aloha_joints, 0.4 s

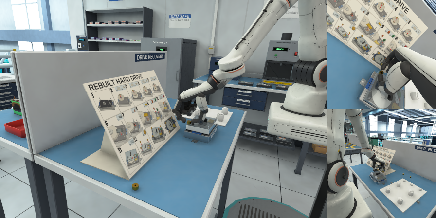R joints -43 15 130 -91 26 108, 488 307 53, 3 -1 -100, 99 11 3, 8, tips 24 45 155, 25 88 157, 9 61 105, -14 58 93, -31 56 83. Torso joints 590. Base. Camera 218 1053 369, 45 -84 -31, -88 -48 4
[-0.754, 0.266, 2.270, -1.595, 0.455, 1.883, 0.06, 0.024, 0.045, 0.155, 0.025, 0.088, 0.157, 0.009, 0.061, 0.105, -0.014, 0.058, 0.093, -0.031, 0.056, 0.083, 0.590, 0.000, 0.000, 0.000]

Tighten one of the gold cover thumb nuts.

[-0.736, 0.256, 2.287, -1.653, 0.407, 1.922, 0.06, 0.024, 0.046, 0.155, 0.024, 0.088, 0.157, 0.009, 0.062, 0.106, -0.014, 0.057, 0.094, -0.030, 0.055, 0.084, 0.590, 0.000, 0.000, 0.000]
